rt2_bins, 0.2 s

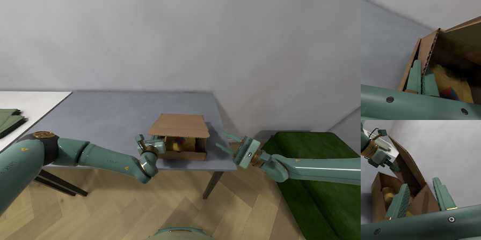R 420 -167 221, 51 85 11, 56 -43 71, 42. L 511 120 142, 97 -1 -26, 3 -99 16, 3. Base. Head 0 45. Camera 133 0 620, 71 0 -71, 0 -100 0

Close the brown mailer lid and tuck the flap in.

0 126 130 131 115 114 147 150 128 128 128 128 128 128 243 128 128 128 128 128
